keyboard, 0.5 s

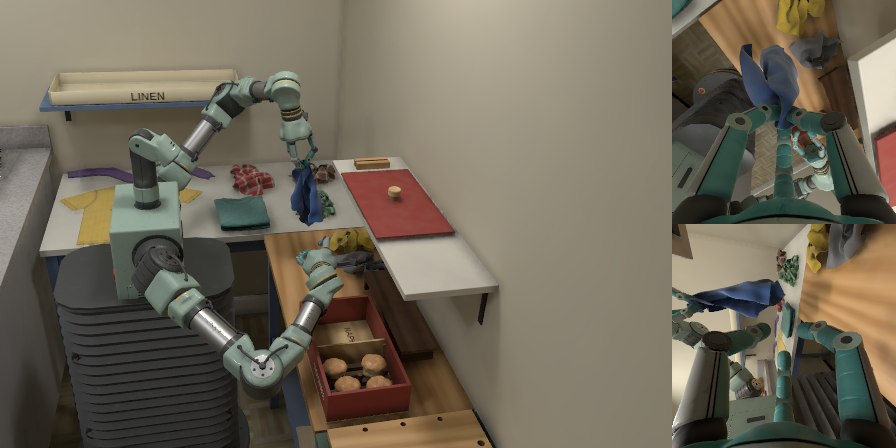R -12 976 1591, -10 21 97, -37 90 -23, 36, tips 0 -26 147, 22 13 147, -22 13 147. L -66 799 1792, 21 98 1, 95 -21 23, 3, tips 0 9 145, 8 -5 146, -9 -5 146. Base. Camera 1156, 2 49 87, 100 -4 0

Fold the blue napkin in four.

R> d3 r5 w18 i4 q1 j1 x1 L> a6 r14 s1 e14 z22
